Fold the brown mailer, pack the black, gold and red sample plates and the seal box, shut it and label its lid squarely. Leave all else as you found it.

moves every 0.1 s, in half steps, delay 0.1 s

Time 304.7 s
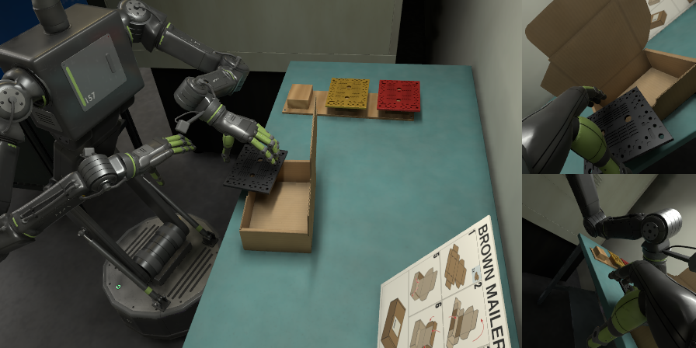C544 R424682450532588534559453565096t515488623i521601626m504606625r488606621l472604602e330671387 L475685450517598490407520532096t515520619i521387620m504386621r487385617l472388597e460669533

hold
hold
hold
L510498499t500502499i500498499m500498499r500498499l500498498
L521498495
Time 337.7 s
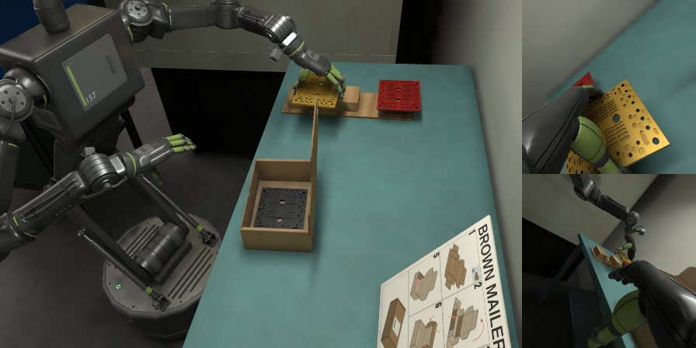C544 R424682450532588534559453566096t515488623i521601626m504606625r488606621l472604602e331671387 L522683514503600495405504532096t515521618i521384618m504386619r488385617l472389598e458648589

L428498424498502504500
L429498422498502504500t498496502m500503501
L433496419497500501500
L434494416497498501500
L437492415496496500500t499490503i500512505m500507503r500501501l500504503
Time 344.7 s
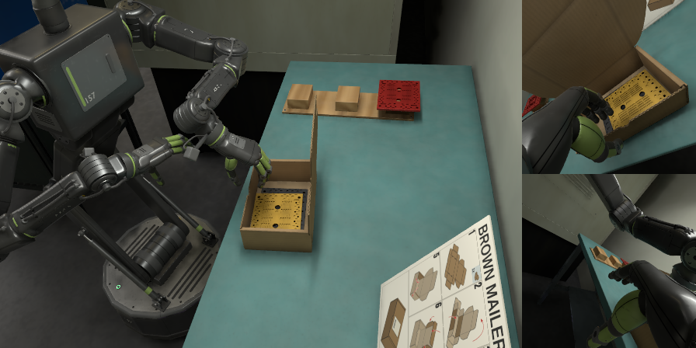C544 R424682450532588534559453565096t515488623i521601626m504606625r488606621l472604602e330671387 L474688434502600499401502513042t515482624i521425625m504425625r488424622l473422609e464645513

L501546503500498500500e494518499
L501544503e494518499
L501526503
hold
hold
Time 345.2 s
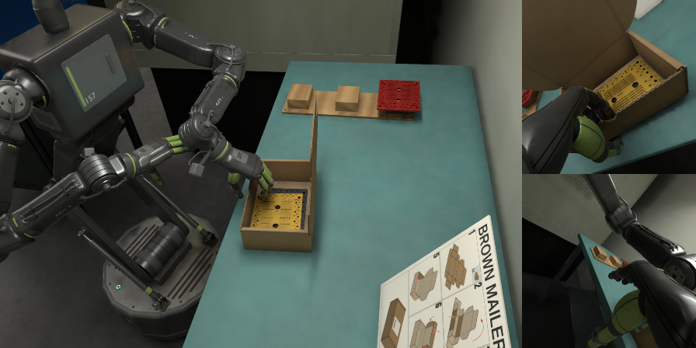C544 R424682450532588535559453565096t515488623i521601626m504606625r488606621l472604602e330671387 L474698434502600500401502512042t515482624i521425625m504425625r488424622l473422609e463650513

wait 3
L500496504
hold
hold
L499498502
hold
Lt500495500i500504500m500505500r500505500l500505500
hold
Li500504500r500505500l500505500
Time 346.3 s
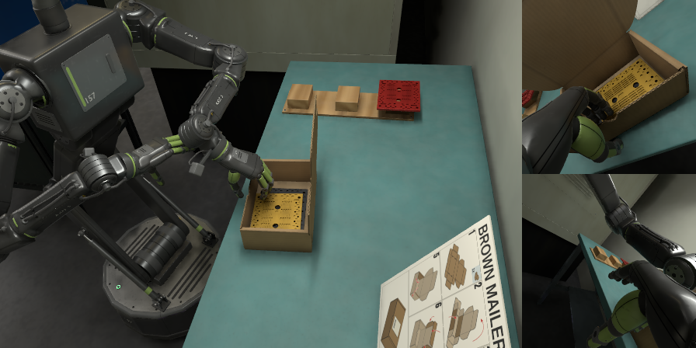C544 R424682450532588534559453565096t515488623i521601626m504606625r488606621l472604602e330671387 L474698434502600500401502512040t515481624i521425625m504426625r488425622l473424609e463650514

Lt500497500i500504500m500505500r500505500l500505500
Lt500497500i500504500r500505500l500505500
Lt500497500i500504500m500505500r500505500l500505500
Lt499496500i500504500m500505500r500505500l500505500
Li500504500m500505500r500505500l500505500
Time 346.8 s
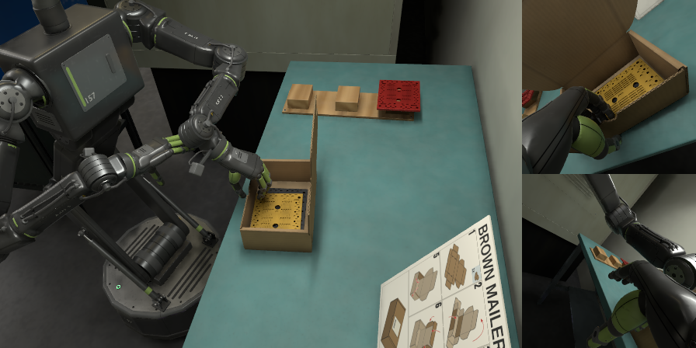C544 R424682450532588534559453565096t515488623i521601626m504606625r488606621l472604602e330671387 L474698434502600500401502512027t516475624i521432625m504433625r488434622l473432609e463650514

Lt500496500i500504500m500505500r500505500l500505500
Lt500496500i500504500m500505500r500505500l500505500
Lt500496500i500504500m500505500r500505500l500505500
Lt500496500i500504500m500505500r500505500l500505500
Lt500496500i500504500m500505500r500505500l500505500
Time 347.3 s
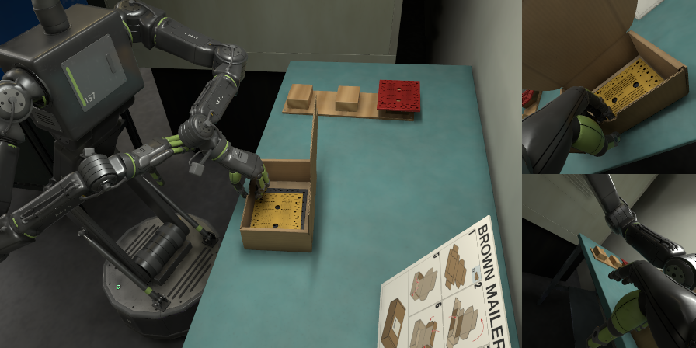C544 R424682450532588534559453565096t515488623i521601626m504606625r488606621l472604602e330671387 L474698434502600500401502513014t515469624i521439625m504441625r488442622l473440609e463650514

Lt500496500i500504500m500505500r500505500l500505500
Lt500496500i500504500m500505500r500504500l500504500
Lt500496500i500505500m500501500r500501500
Lt500495500i500505500
Lt500497500i500505500
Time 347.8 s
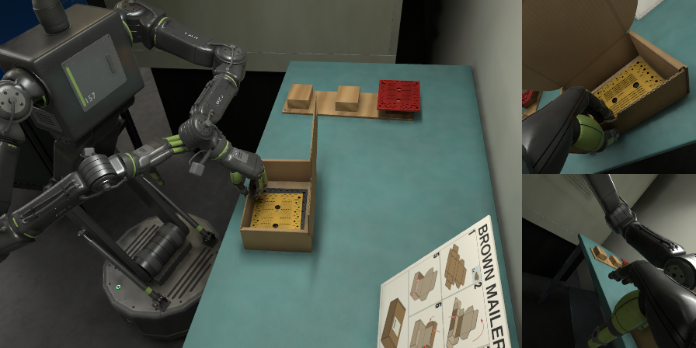C544 R424682450532588534559453565096t515488623i521601626m504606625r488606621l472604602e330671387 L474698434502600500401502512002t515464624i521445625m504447626r488447622l473447609e463650514

Lt501485494i500507497m500506497r500503498l500503500
Lt504470485i499515492m500511495r501506497
Lt506459474i498521487m501514492r501507497l501503499
Lt506460476l501503499
Lt506460475i497521489m503514493l501503499
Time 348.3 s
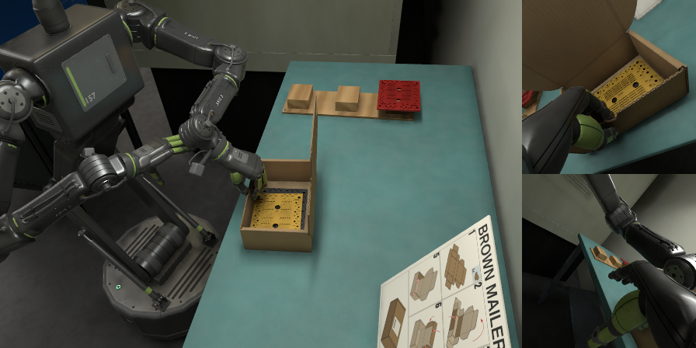C544 R424682450532588535559453565096t515488623i521601626m504606625r488606621l472604602e330671387 L474698434502600500401502513000t515460624i522449624m503448625r488448621l472448610e463650514

hold
hold
hold
L505484503500498509500
L511472501502498517500
L515466502503498520500
